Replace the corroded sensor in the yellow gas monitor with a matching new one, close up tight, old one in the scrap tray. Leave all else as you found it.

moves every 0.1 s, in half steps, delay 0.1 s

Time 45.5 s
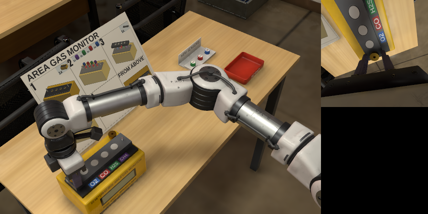C547 R438702371500600500561500421037e523651402

hold
R500498500500508500500
R500498500500548500500e498492498
R500500500498594500500
R500500500498618500500e500488498
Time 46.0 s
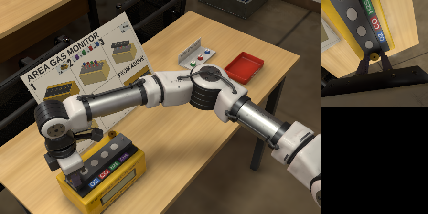C547 R438702371500600500549500413031e523650402

R500500500498624500500
R500500500498624500500e498490498
R500500500498624500500
R500500500498624500500e504492501
R500500498498624500500
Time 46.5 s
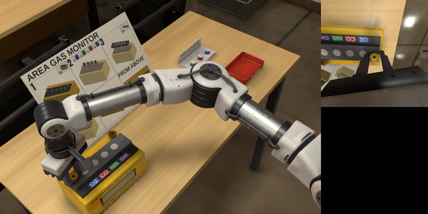C547 R438702371500600500455500411031e523648401

R500500500498624500500e502486498
R500500500498624500500
R500498500498624500500e502486498
R500498500498624502500
R500500500500624502500e500484498
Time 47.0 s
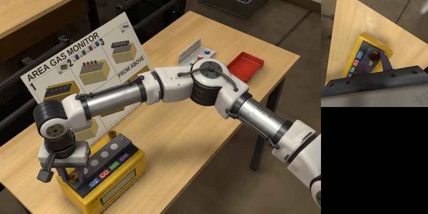C547 R438702371501600500401501512031e523645401

R500502500498616500481
R500500500498574500500
R500500500500528500500
hold
hold
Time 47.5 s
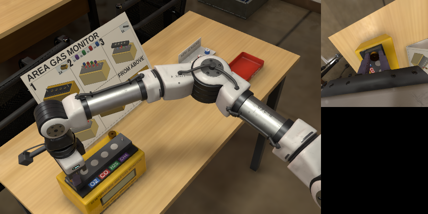C547 R438702371500600500438500578024e523643401

R500500500500500500500
R500500500500492500500
R500500500502450500500
R500500500502406500500e502506502
R500500500502382500500
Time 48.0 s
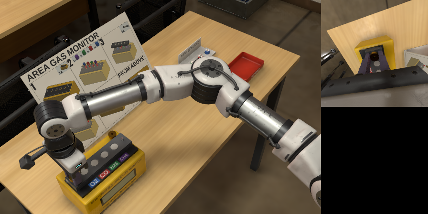C547 R438702371500600500421500562023e523644401

R500500500502378500500e502508502
R500500500502378500500
R500500500502378500500e502508502
R500500500502376500500
R500500500502376500500e502508502
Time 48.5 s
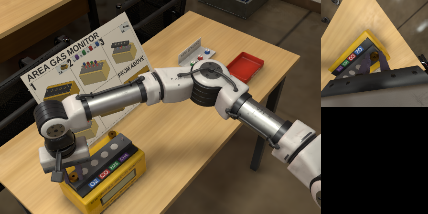C547 R438702371500600500409500458023e523647401

R500500500502378500500
R498500500502378500500e500504500
R498500500502376500500
R498500500502376500500e500506500
R498500500502378500500
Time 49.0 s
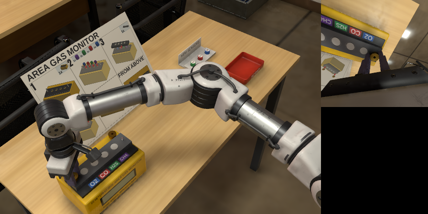C547 R438702371500600500497500400023e523649402

R498500500504378501500e496502497
R498500500504376503500
R498500500502376502500e498500500
R498500498502378500500
R500500498502378500500
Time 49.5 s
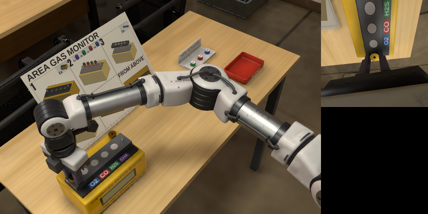C547 R438702371500600500588499453023e523650402

R500500498502376502500e500506502
R500500498502376502500
R500500498502376502500e502502502
R500500498502376500500
R500500498502376500500e500500500
